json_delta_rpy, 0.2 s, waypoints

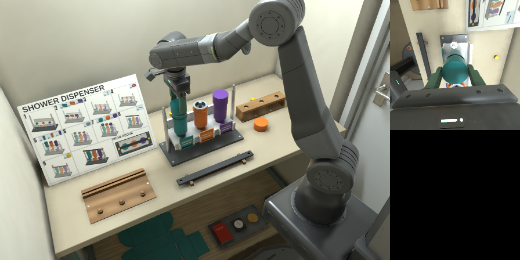R 559 198 225, 0 0 -100, 100 -8 0, 58. Base. Camera -230 614 907, 63 -39 -67, -54 -84 -3

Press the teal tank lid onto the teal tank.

{"arm": {"position": {"x": 0.2, "y": -0.8, "z": 0.0}, "grip": 0.43}, "base": {"forward": -0.1, "left": -0.2, "turn_left": 0.0}}
